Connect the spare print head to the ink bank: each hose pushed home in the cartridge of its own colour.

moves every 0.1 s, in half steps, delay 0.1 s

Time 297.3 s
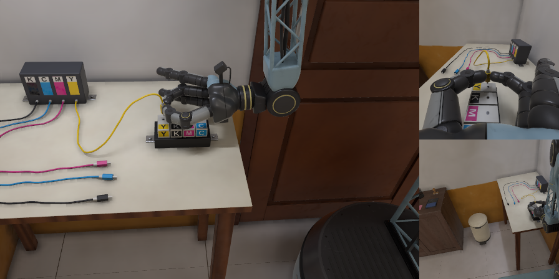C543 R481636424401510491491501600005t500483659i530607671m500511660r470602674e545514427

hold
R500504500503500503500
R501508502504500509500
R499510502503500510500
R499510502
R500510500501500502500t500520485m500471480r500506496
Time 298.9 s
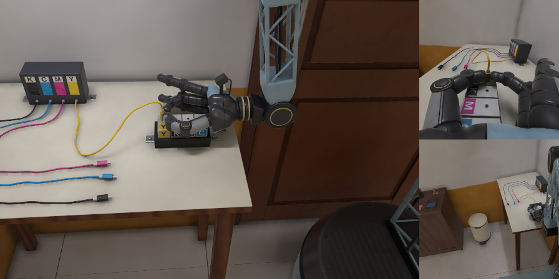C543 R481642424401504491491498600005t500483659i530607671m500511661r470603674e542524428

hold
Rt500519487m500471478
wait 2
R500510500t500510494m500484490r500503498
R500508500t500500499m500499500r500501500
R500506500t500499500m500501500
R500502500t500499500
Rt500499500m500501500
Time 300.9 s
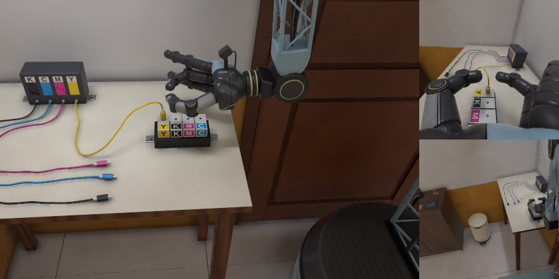C543 R483623424402516492492500600026t500474658i530623658m500523660r470620661e555494420

R466468472500506461500i500501499
R460474467502506460500
R458482467502506460500
R456486466500504461500
R456490466500504461500
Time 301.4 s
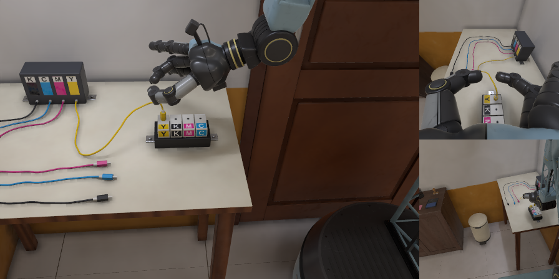C543 R473617416412548497498502600025t500475658i530625656m500523660r470623658e570474409

R456492466502506460500
R456494464502506458500
R455496464500504459500
R455500468500504461500
R455506468500504461500
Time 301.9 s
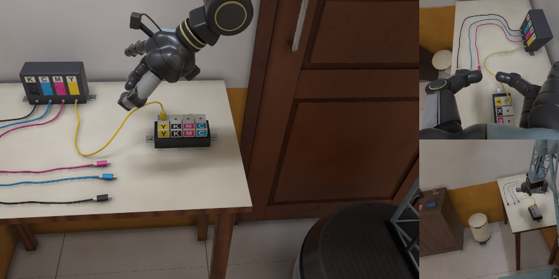C543 R461616407434575500503503600025t500475658i530625656m500523660r470623658e573471404

R456512466500504461500
R459518471501506463500
R462526473501506463500
R464534474501504463500
R470542481501504463500
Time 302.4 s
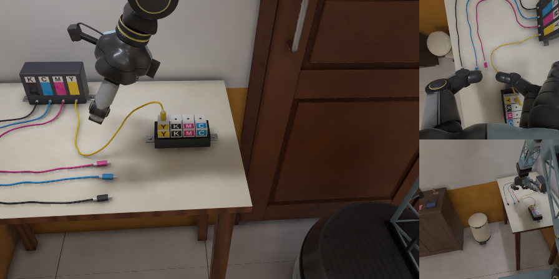C543 R450621399464593502509501600025t500475658i530625656m500523660r470623658e561484401

R479546489501504463500e439586503
R486550493501506463500
R492554500499506463500
R496558499499504463500
R496562501499504465500
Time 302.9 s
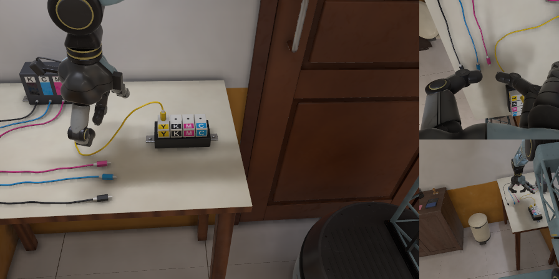C543 R446635396498600503514497599025t500475658i530625657m500523660r470623658e545509401

R497564503500504475500
R499564502
R500552500499500498500
R502540499
R500528500
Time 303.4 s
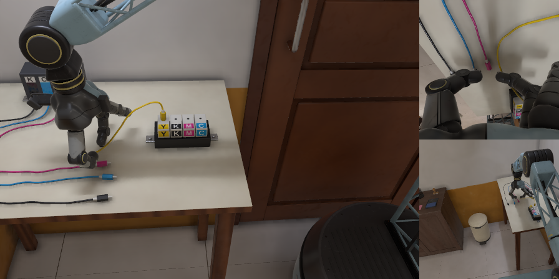C543 R446650396513599502515495599025t500475658i530625657m500523660r470623658e538527401

R500510500
hold
hold
hold
hold
hold
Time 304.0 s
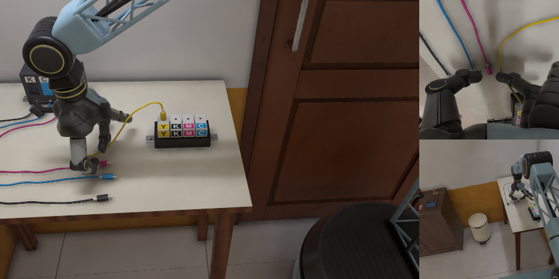C543 R446653396513599502515496599025t500475658i530625657m500523660r470623658e538528401

R500512500
R498522501
R498526501
R500518500
R502508499
R500502500
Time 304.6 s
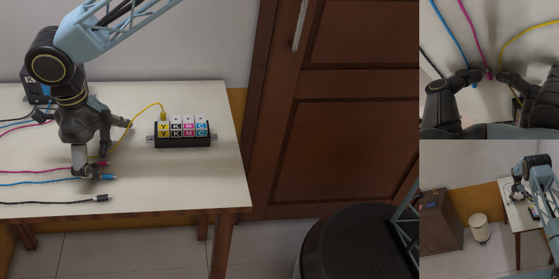C543 R446657396513599502515496599025t500475658i530625657m500523660r470623658e537531401

hold
R500500500t500502500m500498500
Rt500505500m500495500
Rm500495500
Rt500504500m500495500
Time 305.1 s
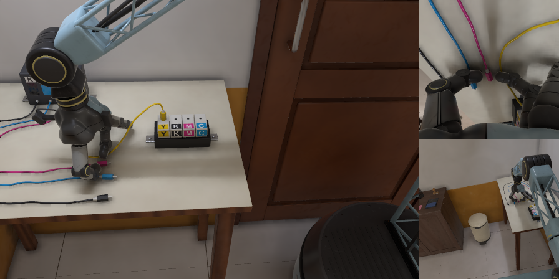C543 R446658396513599503515496599020t500477658i530625657m500520660r470623658e537531401

Rt500503500m500495500
Rt500503500m500495500
Rt500504500m500495500
Rt500504500m500495500
Rt500501500m500495500
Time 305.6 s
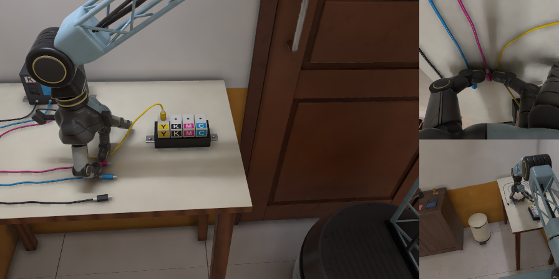C543 R446658396513599503515496599009t500482659i530625657m500514660r470623658e537531401

Rt500503497i500498501m500493496r500501499
Rt500511493i500495504m500482489r500498502
Rt500518489i500493506m500473481r500494505
Rt500519488i500492506m500471479r500491507
Rt500520487i500492506r500491507
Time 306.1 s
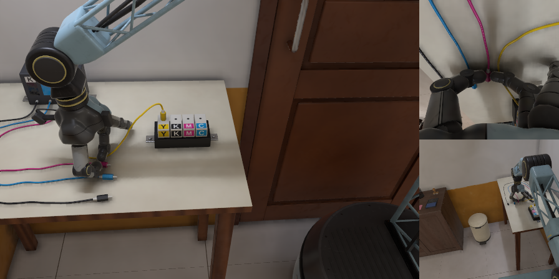C543 R446658396513599502515496599006t500483658i530620661m500512660r470619662e537531401

Ri500492506r500492506
R500496500i500492505m500470478r500492505
R500476500i500492505r500493504
R500452500t500521486i500492505r500494504
R500432500i500492505r500493504
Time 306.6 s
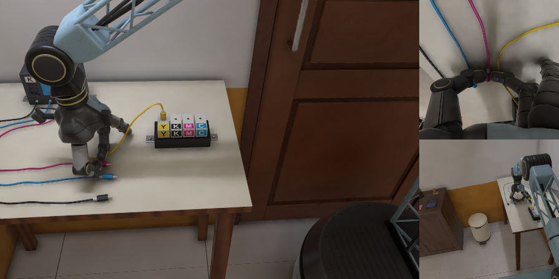C543 R446654396513599502515496599005t500483659i530607669m500512661r470606671e538528400

R502428499499500504500i500492505
R502428499500498516500i500492504r500497501e531412508
R504430501500496525500r500497501
R506434500500496531500i500496502r500497501
R506438500501496535500i500497501r500496502
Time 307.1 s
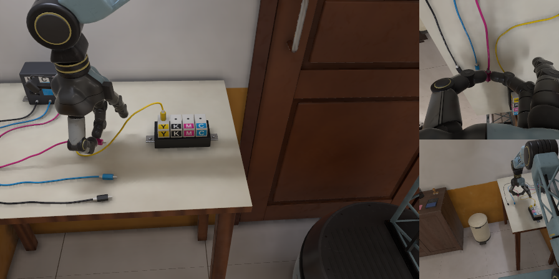C543 R446636396499600502514498599005t500483659i530597675m500512661r470600674e547505402

R513438503501496537500r500496502
R520440507499496537500
R531448515499494537500
R539458523499494535500
R546466527499496535500
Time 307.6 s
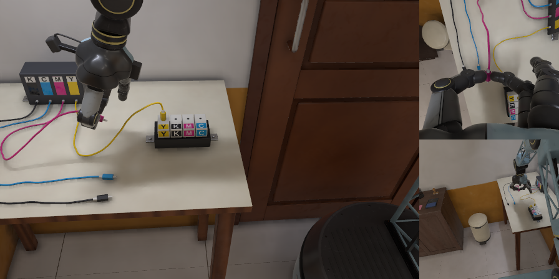C543 R451621399466594502509502600005t500483659i530594676m500512661r470595676e565479403

R551476530499496537500
R555484529501496537500
R556490531501496537500
R556496531499496535500
R556500533499496535500e514488515
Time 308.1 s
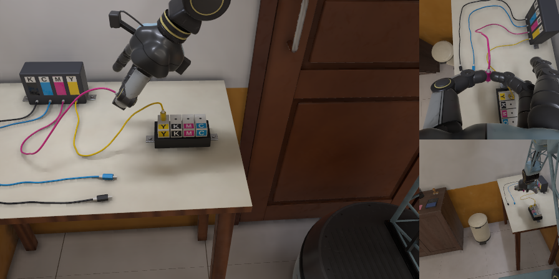C543 R464615407436577500504503600005t500483659i530594676m500512661r470595676e577468406

R554502533499496537500e501498512
R556504531499496537500e486510518
R554508533497496538500e474524527
R555510535497496538500
R552514534499496537500
